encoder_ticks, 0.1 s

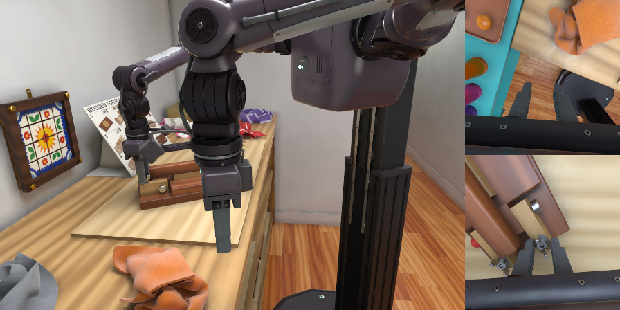R joints 86 31 -102 71 -75 2 157, 566 -201 917, 0 0 -100, 45 89 0, 23. L joints 113 56 -122 96 -76 11 115, 495 333 1010, 0 0 -100, -23 -97 0, 31. Torso joints 795. Base. Camera 615 736 1279, -31 -89 -32, -94 34 -4
3029,2403,883,2858,1192,2065,3839,23,3337,2686,658,3141,1184,2177,3352,31,795,0,0,2048

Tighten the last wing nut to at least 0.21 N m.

3029,2402,883,2857,1190,2065,3841,25,3337,2686,658,3141,1184,2177,3352,31,795,0,0,2048
